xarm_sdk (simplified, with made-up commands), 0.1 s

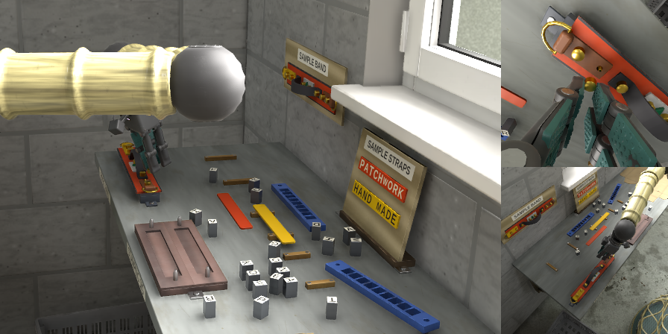R 598 1 74, 33 8 -94, -24 97 0, 13. Camera 88 -1552 612, 41 86 -32, 91 -42 4
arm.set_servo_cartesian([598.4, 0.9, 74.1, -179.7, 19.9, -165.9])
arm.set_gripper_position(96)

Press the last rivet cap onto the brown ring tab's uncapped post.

arm.set_servo_cartesian([592.4, 3.6, 71.3, -179.9, 19.6, -165.4])
arm.set_gripper_position(0)
